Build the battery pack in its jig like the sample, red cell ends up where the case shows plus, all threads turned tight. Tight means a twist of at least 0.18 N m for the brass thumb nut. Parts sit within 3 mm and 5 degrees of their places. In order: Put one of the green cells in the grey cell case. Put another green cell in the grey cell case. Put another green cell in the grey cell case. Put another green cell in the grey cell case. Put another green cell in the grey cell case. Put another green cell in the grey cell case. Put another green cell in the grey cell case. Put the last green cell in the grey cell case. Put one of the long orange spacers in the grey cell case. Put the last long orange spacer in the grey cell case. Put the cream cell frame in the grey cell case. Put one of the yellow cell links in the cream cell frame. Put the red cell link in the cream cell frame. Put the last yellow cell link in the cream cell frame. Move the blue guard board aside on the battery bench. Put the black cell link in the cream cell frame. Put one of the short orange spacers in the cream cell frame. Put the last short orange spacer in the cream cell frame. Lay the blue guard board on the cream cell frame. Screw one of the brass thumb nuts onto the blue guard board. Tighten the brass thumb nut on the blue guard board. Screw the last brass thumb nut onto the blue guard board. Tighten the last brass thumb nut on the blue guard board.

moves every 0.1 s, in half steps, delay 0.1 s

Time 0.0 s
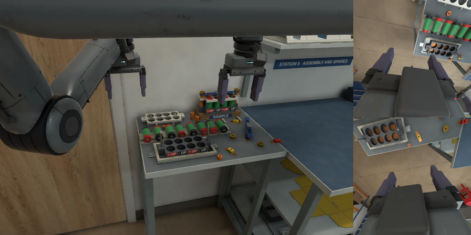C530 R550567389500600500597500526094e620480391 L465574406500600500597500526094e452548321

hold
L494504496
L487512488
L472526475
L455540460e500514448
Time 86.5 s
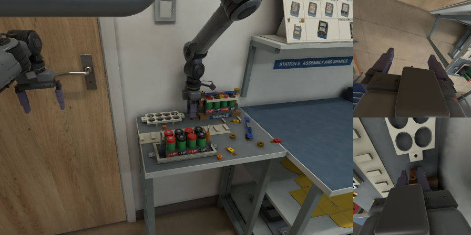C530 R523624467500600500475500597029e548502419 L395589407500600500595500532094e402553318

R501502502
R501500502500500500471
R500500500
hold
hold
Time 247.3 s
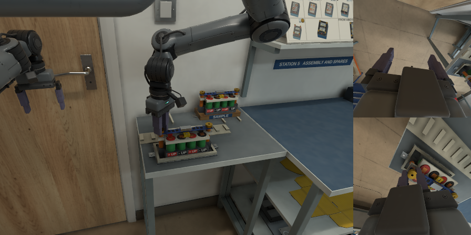C530 R493604401500600500557500582025e564514402 L395589407500600500595500532094e402553318

hold
hold
R500500500500522500500
R500500500500542500500
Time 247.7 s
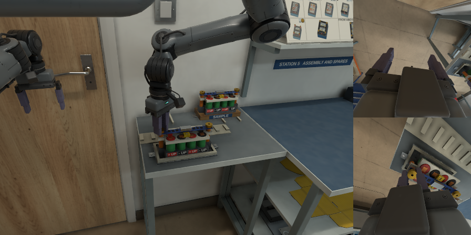C530 R493604401500600500563500577025e564515402 L395589407500600500595500532094e402553318

R500500500500550500500
R500500500500548500500
R500500500500528500500
R500500500500510500500
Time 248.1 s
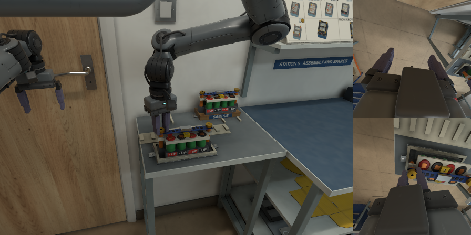C530 R493604401500600500584500555025e564516401 L395589407500600500595500532094e402553318

hold
hold
R500500500500502500510
R500500500500500500508
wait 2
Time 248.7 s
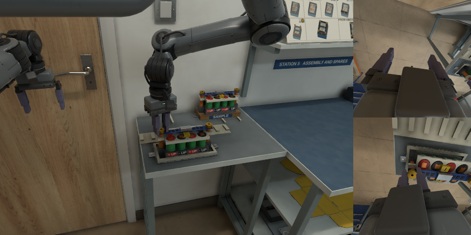C530 R493604401500600500584500554025e564516401 L395589407500600500595500532094e402553318

hold
hold
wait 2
R499478496500494500500e498480518
R496454489500484500500e494466534
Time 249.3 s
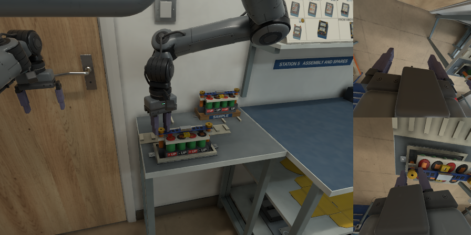C530 R493604401500600500584500555033e564514402 L395589407500600500595500532094e402553318

R489432474500464500500e484456546
R483418457500444500540e469450557
R481412451500434500540e453440567
R484416453499434498540e440428573
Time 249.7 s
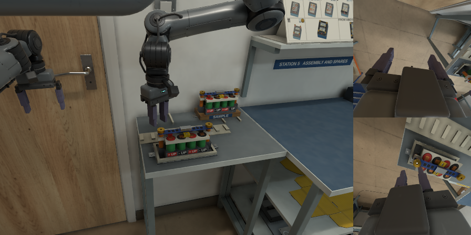C530 R490588394499600501562500578033e558503414 L395589407500600500595500532094e402553318

R488434466499448498540e443434557
R492458477497466499540e459452535
R497480486497484499540e476476517
R499494496499494498540
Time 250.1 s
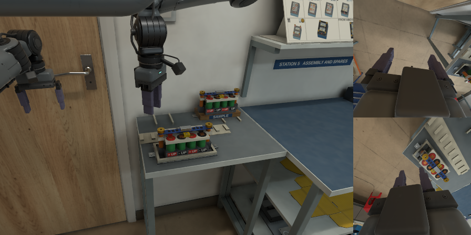C530 R488575387499600500532500595052e549492423 L395589407500600500595500532094e402553318

R499498498500498500534
hold
R500500500
hold
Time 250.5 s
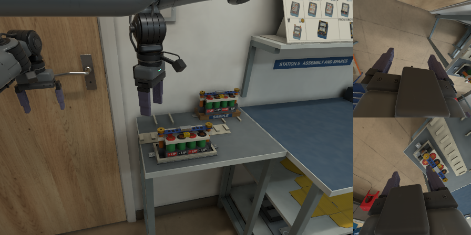C530 R488575387500600500531500595073e549492423 L395589407500600500595500532094e402553318

hold
hold
hold
hold
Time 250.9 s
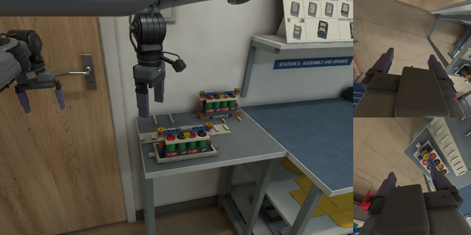C530 R488575387500600500531500595094e549492423 L395589407500600500595500532094e402553318

hold
hold
hold
hold
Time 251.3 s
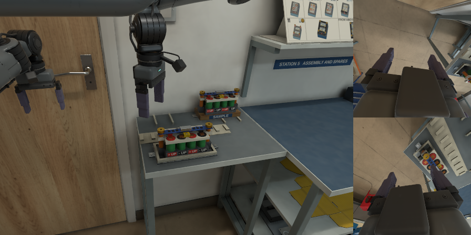C530 R488575387500600500531500595094e549492423 L395589407500600500595500532094e402553318

hold
hold
hold
hold
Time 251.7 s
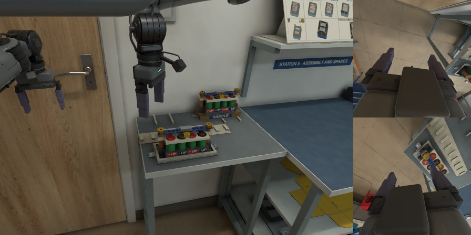C530 R488575387500600500531500595094e549492423 L395589407500600500595500532094e402553318

done
